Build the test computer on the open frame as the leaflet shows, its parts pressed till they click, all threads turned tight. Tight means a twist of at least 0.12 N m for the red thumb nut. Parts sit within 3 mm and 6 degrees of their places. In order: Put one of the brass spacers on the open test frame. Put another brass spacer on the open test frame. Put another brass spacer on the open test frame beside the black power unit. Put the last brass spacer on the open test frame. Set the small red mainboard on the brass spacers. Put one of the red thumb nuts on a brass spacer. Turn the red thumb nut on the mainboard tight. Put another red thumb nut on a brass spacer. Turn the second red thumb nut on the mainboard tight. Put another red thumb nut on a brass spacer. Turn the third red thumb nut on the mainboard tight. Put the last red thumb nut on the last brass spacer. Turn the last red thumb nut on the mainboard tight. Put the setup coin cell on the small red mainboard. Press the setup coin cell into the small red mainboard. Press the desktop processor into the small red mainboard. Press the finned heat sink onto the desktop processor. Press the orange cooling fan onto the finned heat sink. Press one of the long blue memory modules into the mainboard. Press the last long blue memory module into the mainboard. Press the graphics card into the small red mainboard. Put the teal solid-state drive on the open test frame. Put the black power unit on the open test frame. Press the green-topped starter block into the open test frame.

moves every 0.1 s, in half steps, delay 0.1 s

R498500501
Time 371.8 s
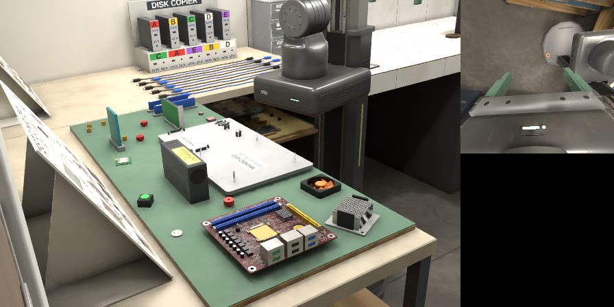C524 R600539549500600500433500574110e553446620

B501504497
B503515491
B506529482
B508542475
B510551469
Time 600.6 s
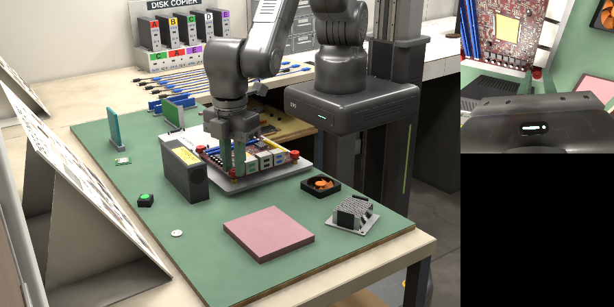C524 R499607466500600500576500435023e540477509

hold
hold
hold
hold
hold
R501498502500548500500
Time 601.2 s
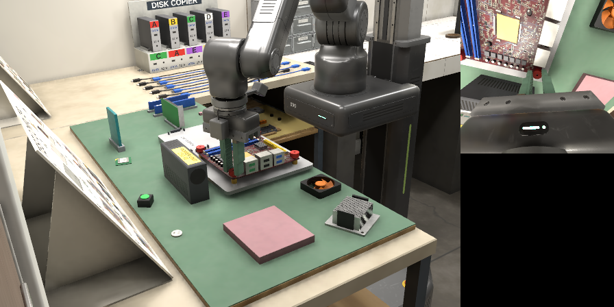C524 R498607466500600500576500435018e540477509

R501498502500594500500
R501498502500608500500
R501498502500610500500
R501498502500610500500
R501498502500610500500
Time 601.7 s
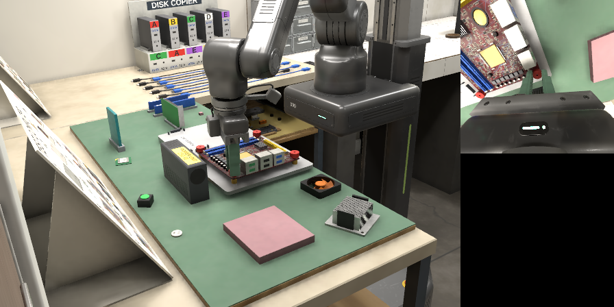C524 R498607466500600500511500401018e539477509

R501498502500610500500
R501498502500612500500
R501498502500612500500
R501498502500610500500
R501498502498610501500
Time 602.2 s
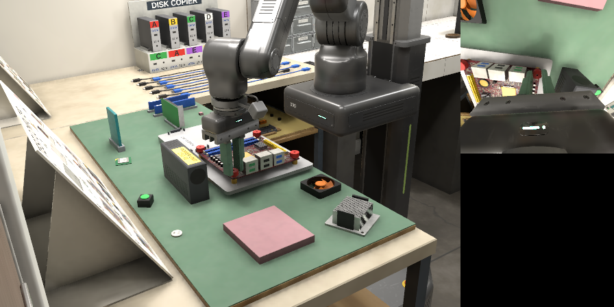C524 R498607466500600500419500441018e539477509

R501498502498610501500
R501498502500610500500
R501498502500612500500
R501498502500612500500
R501498502500610500500
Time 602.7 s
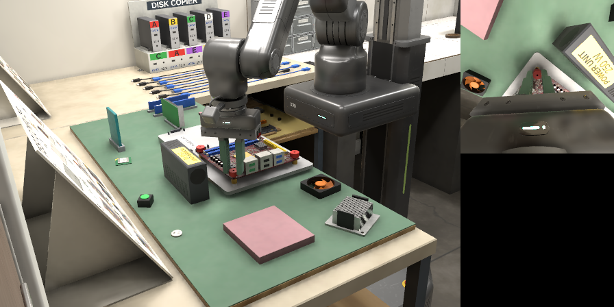C524 R498607466500600500408500539018e540477509

R501498502498610501500
R501498502498610501500
R501498502500610500500
R501498502499612498500
R501498502500612500500
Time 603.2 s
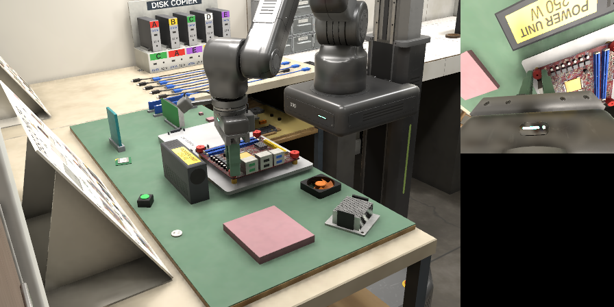C524 R498607466500600500487500599018e540477509

R501498502500610500500
R501498502498610501500
R501498502498610501500
R501498502500610500500
R501498502500612500500
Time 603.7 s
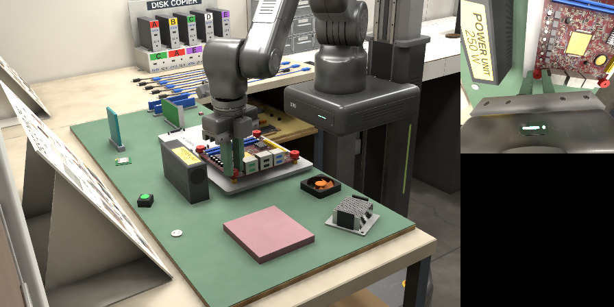C524 R498607466500600500579500561017e539477509

R501498502500612500500
R501498502498602501510
R501498502498564501506
R501498502500524500500
hold
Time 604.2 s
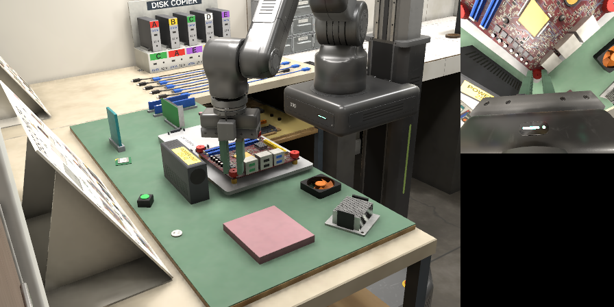C524 R498607466500600500597500476017e539477509

hold
hold
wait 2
R499498503500484500500
R499498503500464500500
R499498503500434500500
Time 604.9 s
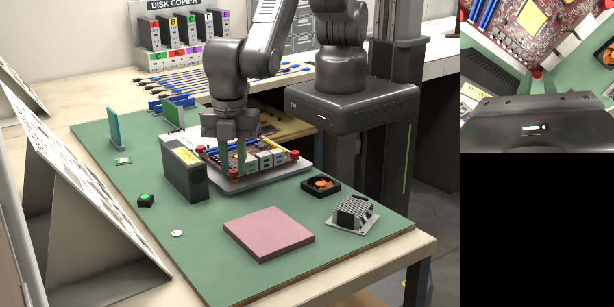C524 R498607466500600500598500479023e539477509

R501498502500408500500
R501498502500398500500
R501498502500396500500
R501498502500394500500
R501498502500394500500
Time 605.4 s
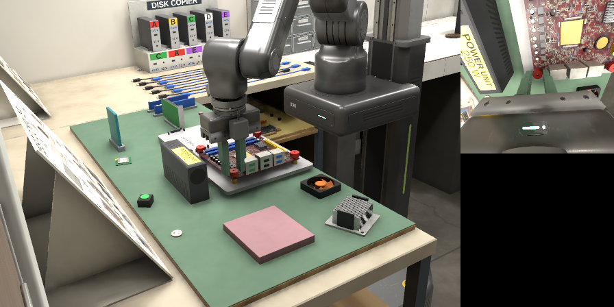C524 R498607466500600500583500556023e539477509

R499498503499396498500
R499498503499396498500
R502498503500394500500
R502498503500394500500
R501498502500396500500
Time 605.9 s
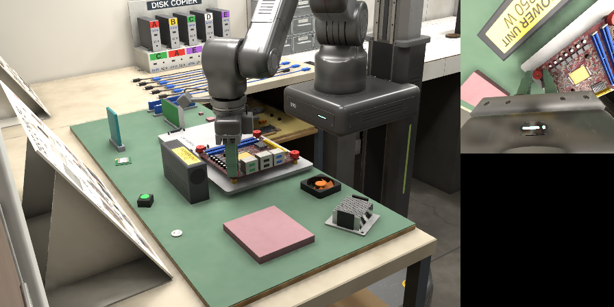C524 R498607466500600500498500600023e539477509

R499500503500396500500
R501500502500394500500
R501498502500394500500
R501498502500394500500
R501498502500396500500
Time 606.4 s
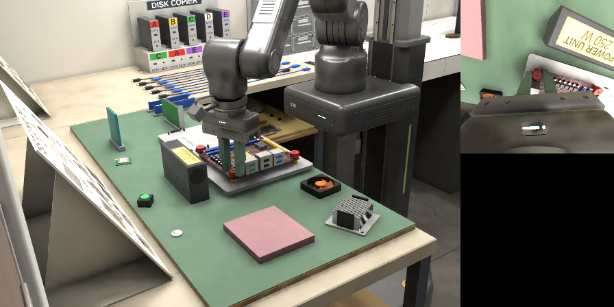C524 R498607466500600500415500553023e539477509

R501498502500396500500
R499498503500394500500
R499498503500394500500
R501498502499396498500
R502498503499396498500
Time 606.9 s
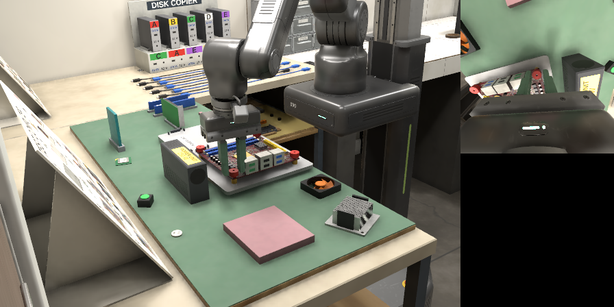C524 R498607466500600500409500458023e539477509

R500498504500394500500
R499498503498394501500
R501498502498394501500
R501498502500396500500
R501498502500396500500
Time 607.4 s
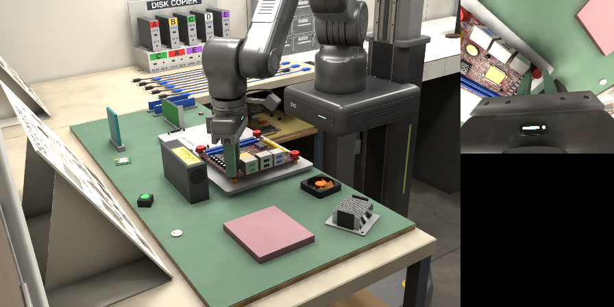C524 R498607466500600500485500401023e539477509

R501498502500394500500
R501498502500398500500
R501498502500424500500
R502500503500452500500
R502498503498476501500
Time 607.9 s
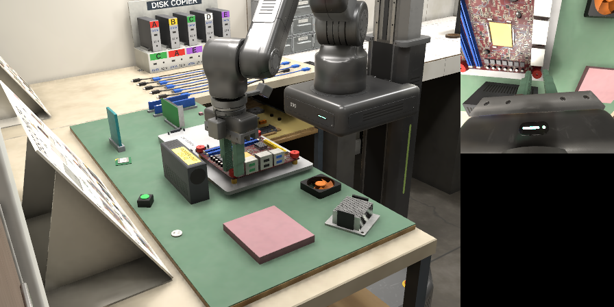C524 R498607466500600500568500427023e539477509

hold
hold
R499500503500500500477
hold
hold
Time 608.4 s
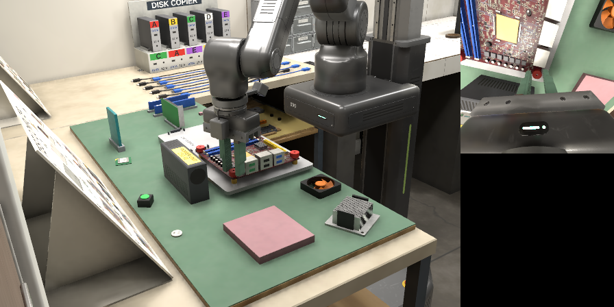C524 R498607466500600500576500435023e540477509

hold
hold
hold
R501498502500546500500
R501498502500590500500
R501498502500606500500
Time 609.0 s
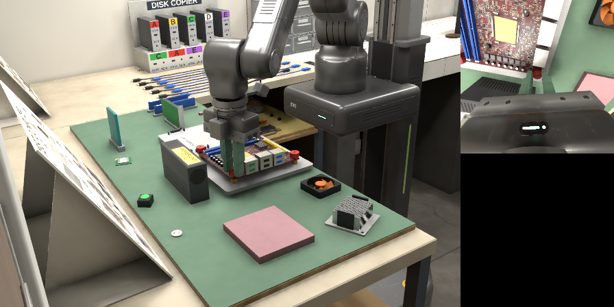C524 R498607466500600500567500425019e540477509

R501498502500606500500
R501498502500606500500
R501498502500608500500
R501496502500608500500
R501496502500606500500
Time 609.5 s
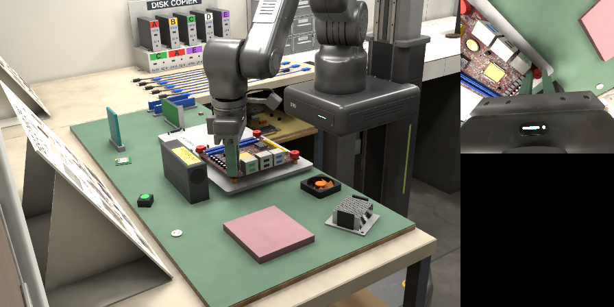C524 R498607466500600500473500404019e539477509

R501496502500606500500
R501496502500608500500
R501496502500608500500
R501496502500606500500
R501496502500606500500
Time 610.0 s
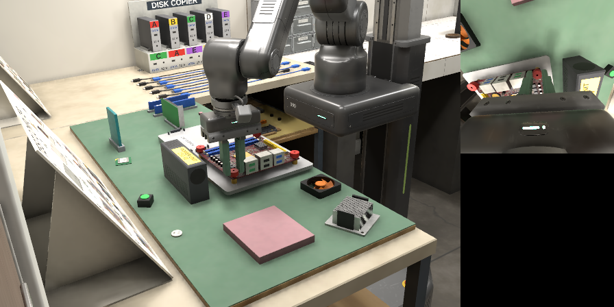C524 R498608466500600500404500471019e539477509

R501496502498608501500
R501496502498608501500
R501496502500606500500
R501496502500606500500
R501496502500608500500
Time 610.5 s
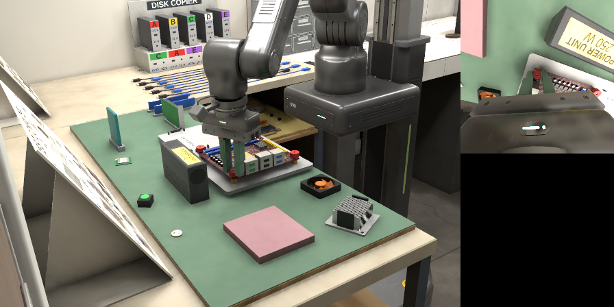C524 R498608466500600500424500565019e539477509

R501496502500608500500
R501498502498608501500
R501498502498608501500
R501498502500610500500
R501498502500610500500
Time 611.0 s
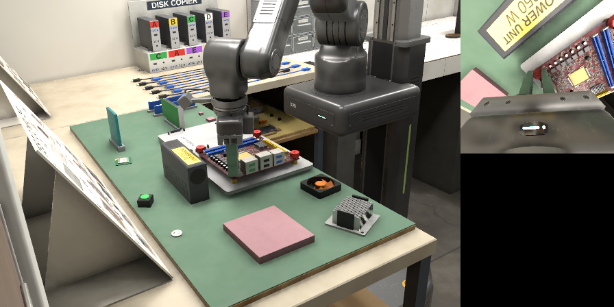C524 R498607466500600500514500599017e540477509

R501498502498610501500
R501498502498612501500
R499498503500612500500
R499498503500610500500
R501498502498604501500
